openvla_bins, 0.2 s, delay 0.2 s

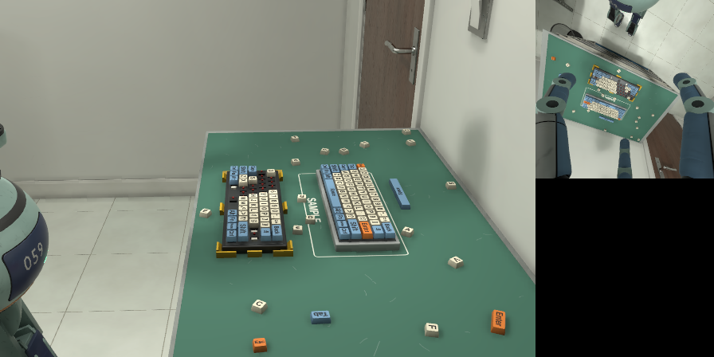R -175 -321 905, 1 90 43, 4 -43 90, 142, tips 0 -82 147, 71 41 147, -71 41 147. Base. Camera 540, 0 -90 -43

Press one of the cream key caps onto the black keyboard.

154 147 141 128 138 134 206 128 131 128 123 125 128 133 125 128 128 128 128
